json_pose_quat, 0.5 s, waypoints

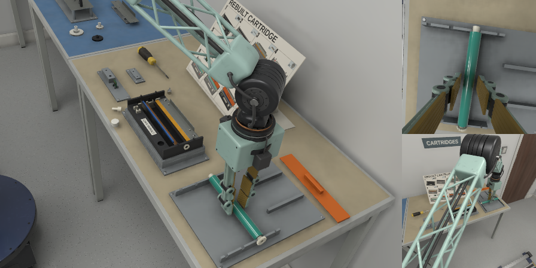R 652 -743 39, 0 0 -100, 100 0 0, 36. Base. Camera 197 -1220 818, 43 62 -66, 86 -50 8
{"arm": {"position": [0.652, -0.743, 0.039], "rotation": [0.000, -0.706, -0.708, 0.001], "gripper": 0.036}, "base": [0.000, 0.000, 0.000]}

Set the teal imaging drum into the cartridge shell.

{"arm": {"rotation": [-0.001, -0.706, -0.708, 0.001], "gripper": 0.020}}
